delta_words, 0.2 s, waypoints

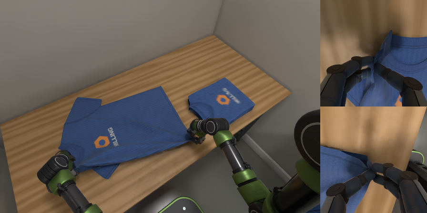R 207 892 408, 1 100 -1, 73 -2 -68, 0, tips 0 -6 142, 12 5 144, -12 5 144. L -384 887 243, 0 100 0, -38 0 93, 0, tips 0 7 142, 12 -9 145, -12 -8 144. Base. Camera 1769, 2 82 57, 100 -3 0

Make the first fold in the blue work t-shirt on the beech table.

R right 3 down 14 near 8 tipnear 1 ccw 3 tipright 1t500521486i500482491m500482490 L right 0t500478487i500520491m500516492 B500500500
